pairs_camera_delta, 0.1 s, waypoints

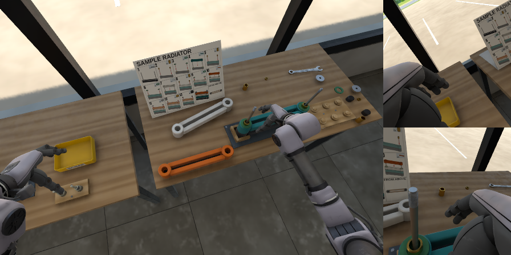R 295 -31 794, -39 33 86, 33 -82 46, 95, tips 15 -7 124, 26 103 125, 5 101 125, -11 40 66, -27 37 60. L -382 123 538, 19 37 91, 30 86 -42, 96, tips 15 12 123, 26 -105 124, 5 -106 125, -16 -106 122, -40 -102 103. Base. Head -17 64. Camera 873, 0 -44 -90

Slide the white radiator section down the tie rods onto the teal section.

R: position x=-9 y=-20 z=-28 rotation rx=+0.0 ry=-0.1 rz=-3.2 grip=-19 thumb thumb_x=+0 thumb_y=+11 thumb_z=+0 index index_x=-1 index_y=-9 index_z=+0 middle middle_x=+0 middle_y=-11 middle_z=+0 ring ring_x=+0 ring_y=+0 ring_z=-1 little little_x=+0 little_y=+0 little_z=-1 | L: position x=+0 y=+0 z=+0 rotation rx=+0.1 ry=-0.2 rz=+0.0 | base forward=+0 left=+0 turn_left=+0.0 | head pan=+1.0 tilt=+0.1
